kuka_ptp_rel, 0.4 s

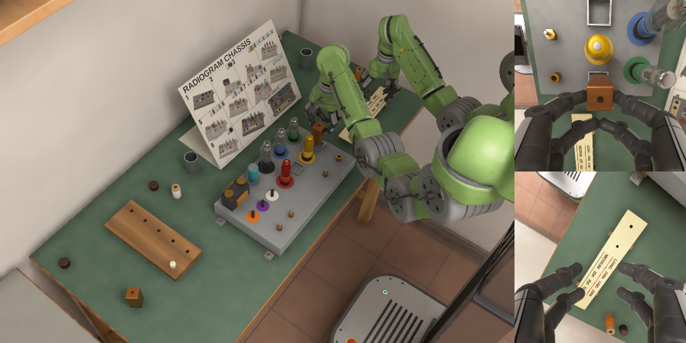R joints 20 -11 53 73 116 153 62, 458 -333 149, 0 0 -100, 83 56 0, 42, tips 18 -29 146, 18 29 147, -18 29 146, -18 -29 147. L joints -36 30 27 46 133 129 -11, 530 -125 148, 1 1 -100, 100 -1 1, 26, tips 19 21 147, 18 -22 146, -18 -7 142, -18 6 142. Torso joints 826. Base. Camera 61 837 1341, 35 -47 -81, -80 -60 1

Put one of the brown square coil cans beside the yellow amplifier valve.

R: PTP_REL {A1 0.00, A2 0.10, A3 -0.09, A4 -0.05, A5 0.04, A6 -0.05, A7 0.04}
R: GRIP(41.7)
L: PTP_REL {A1 -0.09, A2 -0.57, A3 -0.56, A4 0.61, A5 0.85, A6 -1.19, A7 0.64}
L: GRIP(11.4)
